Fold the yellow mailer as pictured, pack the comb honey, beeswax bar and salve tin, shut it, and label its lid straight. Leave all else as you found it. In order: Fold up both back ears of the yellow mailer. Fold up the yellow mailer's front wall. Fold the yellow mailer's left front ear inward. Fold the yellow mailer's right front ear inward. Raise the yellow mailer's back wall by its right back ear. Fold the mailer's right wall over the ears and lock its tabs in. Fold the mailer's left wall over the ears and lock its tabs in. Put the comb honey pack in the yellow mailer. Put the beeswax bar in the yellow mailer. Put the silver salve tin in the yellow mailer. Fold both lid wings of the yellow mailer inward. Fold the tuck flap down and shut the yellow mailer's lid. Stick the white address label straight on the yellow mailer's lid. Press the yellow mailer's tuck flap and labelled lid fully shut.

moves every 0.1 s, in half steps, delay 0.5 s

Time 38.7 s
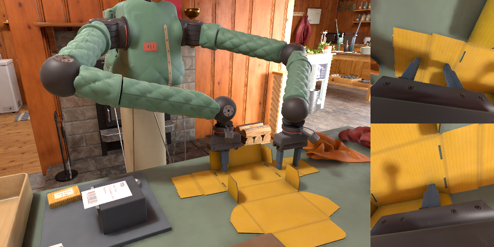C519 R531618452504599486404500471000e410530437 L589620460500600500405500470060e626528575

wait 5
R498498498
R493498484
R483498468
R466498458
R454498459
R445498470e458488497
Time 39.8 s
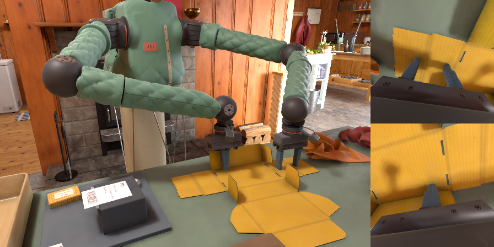C519 R532618454504599486404500471000e410530437 L589620460500600500405500470060e626528575

R449494483e460486497
R466472488505500503500e472486498
R480448489511500505500
R489424485519500506500
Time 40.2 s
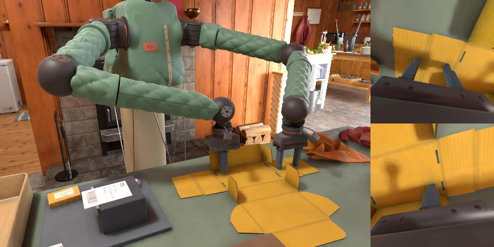C519 R528618448504599487404500470000e406529436 L589620460500600500405500470060e626528575

R492422480523502507510
R505440468528502510509
R514470462532500511515
R524488458534500512500
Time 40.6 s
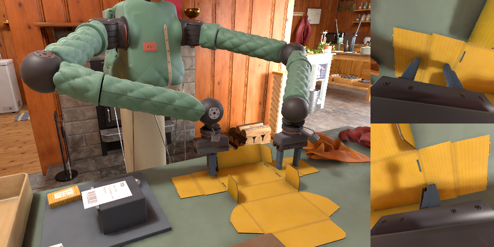C519 R519616443503599488404500470000e396526436 L589620460500600500405500470060e626528575

R525498459533500509513
R528500457535500510500
R528500457532500511507
R528498457532500511500
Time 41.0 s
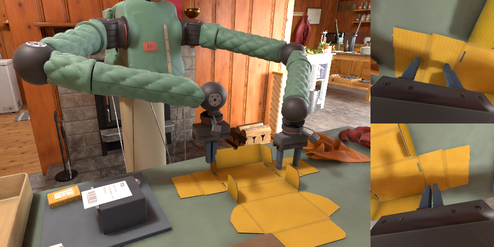C519 R517602439499600504404500471010e395520435 L589620460500600500405500470060e626528575

R526500457533500509507
R526498455533500509500
R526498457530500511505
R522498464526500510500
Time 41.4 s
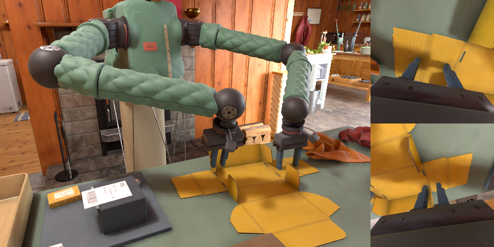C519 R523601429491595529404500471022e405524435 L589620460500600500405500470060e626528575

R519498471521500507500
R507498485511500505500
R501498496
hold
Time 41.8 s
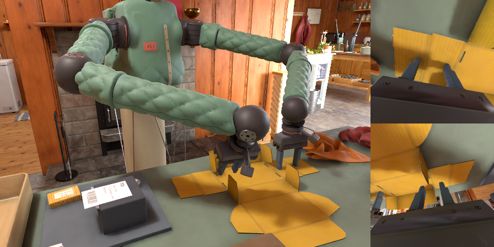C519 R528601420485585551404500471036e421528438 L589620460500600500405500470060e626528575

hold
R498510502
R500524502
R502544502500498498500
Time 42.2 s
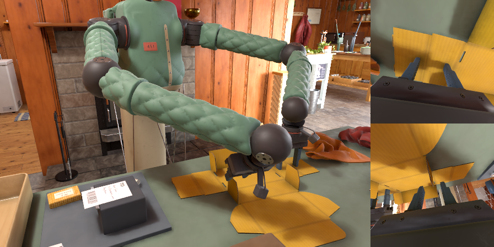C519 R533601413481574564404500471040e436531442 L589620460500600500405500470060e626528575

R502552500
R500548502
R498534502
R498516502
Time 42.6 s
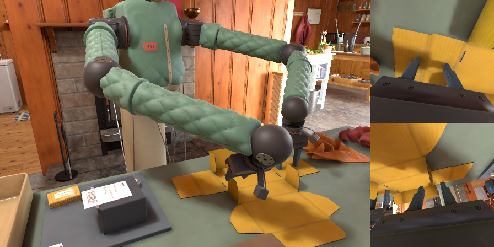C519 R532601413480574564404499471040e437532442 L589620460500600500405500470060e627528575

hold
hold
R498498502500500500490
hold
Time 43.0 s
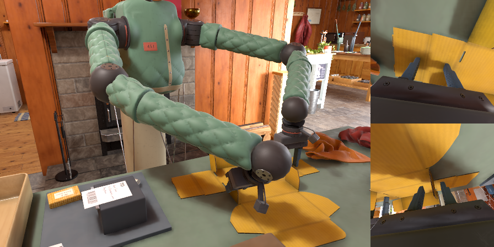C519 R533611413480574564405500470040e440537444 L589620460500600500405500470060e627528575

hold
hold
R498498500500500500470
hold
R498498502
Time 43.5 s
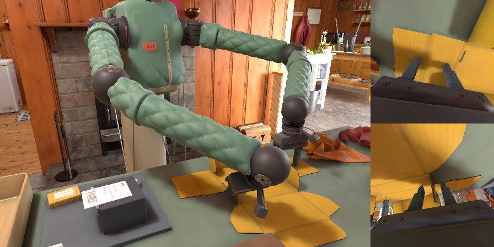C519 R533614413480574564405500470040e441538445 L589620460500600500405500470060e627528575

hold
hold
hold
R497496503493500496500
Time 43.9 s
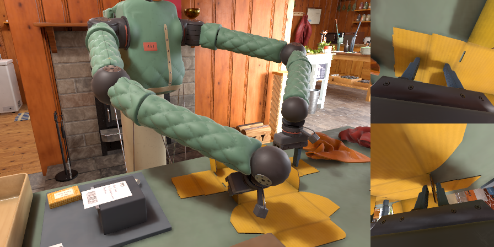C519 R533614413480574564405500470010e441538445 L589620460500600500405500470060e627528575

R495494505485500495500
R494492507475500491500e461478483
R494490509470500489500
R493488513466500488500
R493490513465500490500
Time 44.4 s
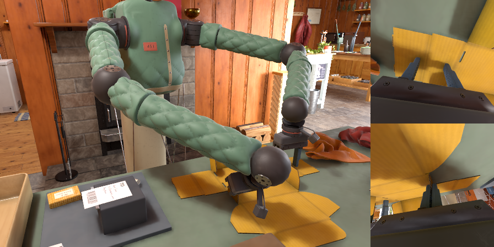C519 R533614413480575563405500470002e441538445 L589620460500600500405500470060e627528575

R493490513467500491500
R495490515468500489500
R493492515468498489500
R492492517466498488500
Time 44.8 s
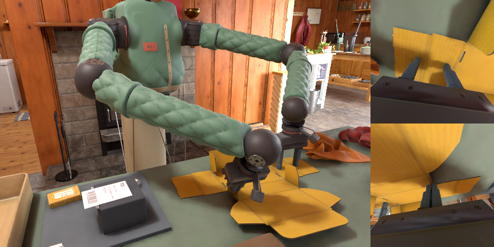C519 R532612414486587548404500471002e430532440 L589620460500600500405500470060e627528575

R494492517467500491500
R494494517467500491500
R494496517467500491500
R492496517468498489500
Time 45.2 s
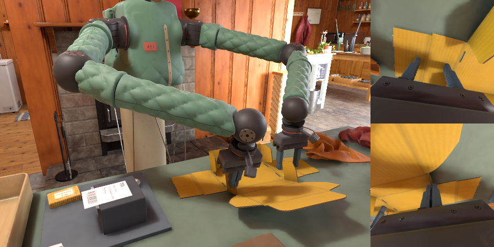C519 R531610417493597525404500471002e418526437 L589620459500600500404500471060e627528575

R492498519468498489500
R492500519469500491500
R494500519467500491500
R494502519469500491500
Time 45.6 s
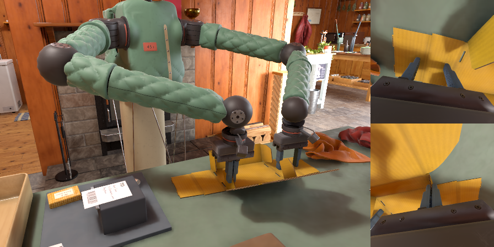C519 R531608419500600500404500471002e410521435 L589620459500600500404500471060e627528575

R494504519469498491500
R492506519469500491500e504506501
R492508519469500491500
R492508519471500492500
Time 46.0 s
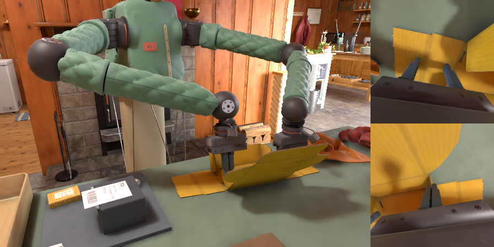C519 R530607422508596475404500471002e404518434 L589620459500600500404500471060e627528575

R494510517471500492500
R494510517471500492500 L497520503
R495510515477500493500 L496506507
R495510513481500494500 L495484511
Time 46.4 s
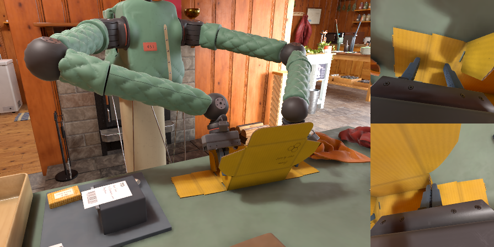C519 R529607426515586451404500471002e403517434 L589620459500600500404500471060e626528575

R496508509491500496500 L493456515493498496500
L493430515483498494495
L494432511473500492500e520476539
R497506503 L493446505468500489490
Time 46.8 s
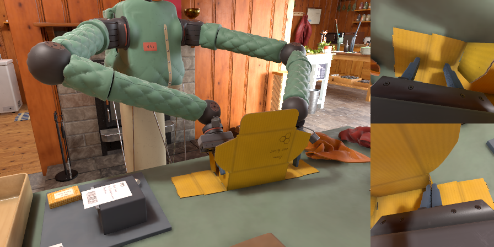C519 R528608429521570432404500471002e404520435 L589620459500600500404500471060e626528575

L494456501466500488500
L494456499466500488492
L492460500466500488500
L485464501465500490493
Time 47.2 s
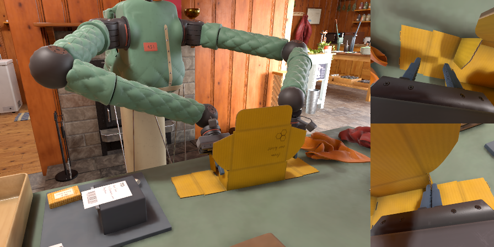C519 R527608430523564427404501471002e404522435 L588610462503600492405500470055e629525580

L479474502465500490500
L474484498466500488500e502524521
L466494499466500488500e497530512
L462496498464500488500e494540509
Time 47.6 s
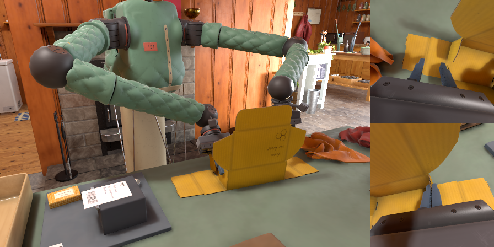C519 R527608430523565427404501471002e404523435 L587601462511594468405501470039e634522591

L461498500466500488500e492548508
L461496500466502488497e490550508
L465496501469502491500
L471496500475500492500
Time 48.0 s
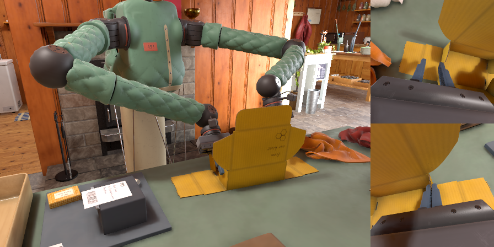C519 R527608430523565427404501471002e404523435 L583597462518582446405500470032e635524598

L484498500
L492498500494500499500
hold
hold
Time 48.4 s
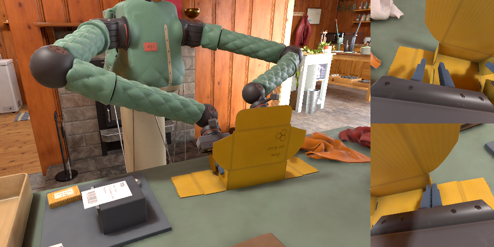C519 R527608430523565427404501471002e404523435 L575596462523565427404500470029e634533602

hold
hold
R497506503500500500500 L498518500
R497508503496500499500 L498538500500500498500
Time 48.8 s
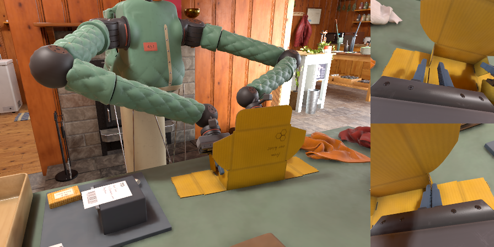C519 R527608430523565427404501471002e404523435 L573596462524558422405500470029e633538603

R497508503494500499500 L498556500e490528490
R497508503494498499500 L498560498500502500500e488528487
L500550492500502500500e489522483
L501534484e488520479
L506510475e491510476
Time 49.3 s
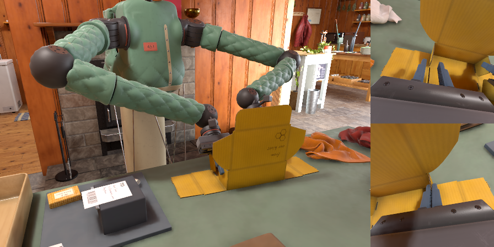C519 R527608430523563426404501471002e404523435 L573599461524557422405500470029e633539603

L508502471e492504472
L506498471
L506500473
L504498482
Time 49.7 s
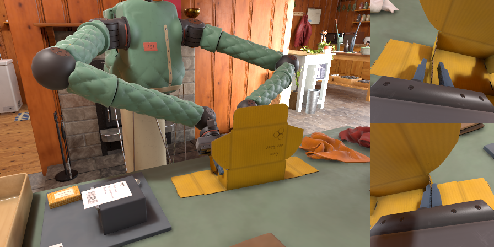C519 R527608431524559423405500470002e405524435 L573610460524557422404500471029e631544602

hold
hold
L498498502500500500471
hold
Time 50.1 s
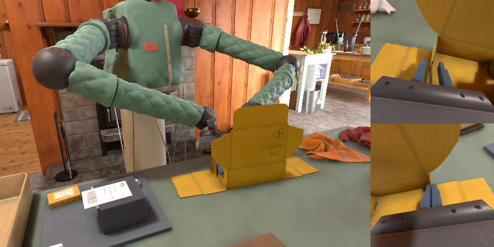C519 R527608431524559423405500470002e405524435 L575611454524558422404500471029e630545598

hold
hold
hold
hold
hold
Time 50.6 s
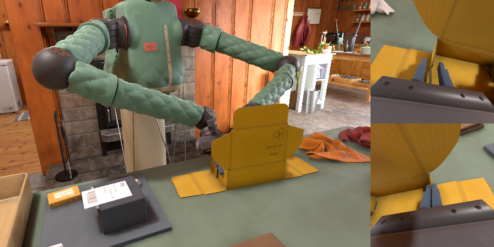C519 R527608431524559423405500470002e405524435 L575611453524558422404500471029e630545597

hold
hold
hold
L498498500
hold
hold
R498498502500500500500
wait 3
R498496502
hold
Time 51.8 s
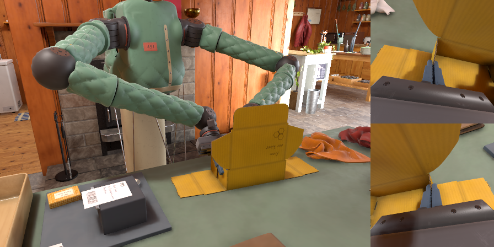C519 R527608431524560423405500470002e405524435 L575611453524558422404500471002e630545597

hold
hold
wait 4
R498498502500500500522
hold
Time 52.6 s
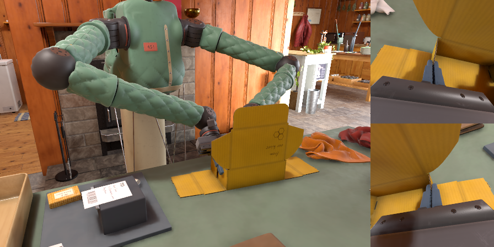C519 R527608431524560423405500470002e405524435 L575611453523558422404500471003e630545597

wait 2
R498496502
R494490511502500500500
R491480523
R486462536
R480446545502500498500
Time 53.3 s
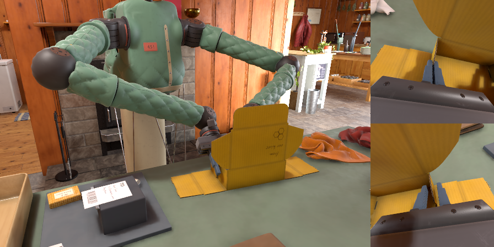C519 R527608431524560423404500470024e405524435 L575611453524558422404500471002e630545597

R467450528511498496500
R454470504522496495497
R444486486528494492500
R442494477533494491500
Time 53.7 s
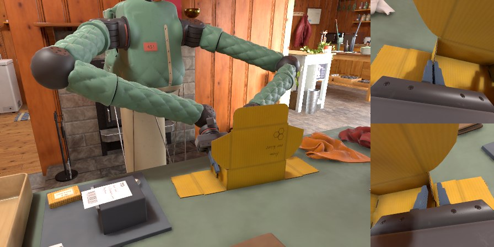C519 R526607433523560424404500470024e405523435 L575611453524558422404500471002e630545597

R440496475533494489495
R442496475533494491492
R442502475533492491500
R444506477533492491497
